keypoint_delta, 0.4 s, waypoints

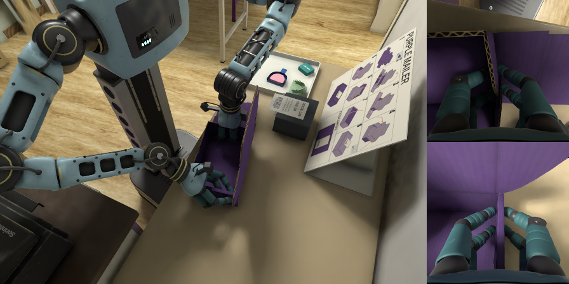R -1 690 292, 75 62 -21, -22 -7 -97, 8, tips 19 -10 131, 19 14 131, -19 12 131, -19 -10 130. L 23 715 517, 0 100 1, 30 -1 96, 0, tips 19 3 131, 19 -9 127, -19 -4 126, -19 9 129. Base. Camera 1535, -4 83 56, 100 5 0

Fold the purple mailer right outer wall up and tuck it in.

R499513499504501519494505488t500489500i500506499m500510499r500493499 L502504499499501503497501495t500478488i500536466m500530473r500476488 B500500500
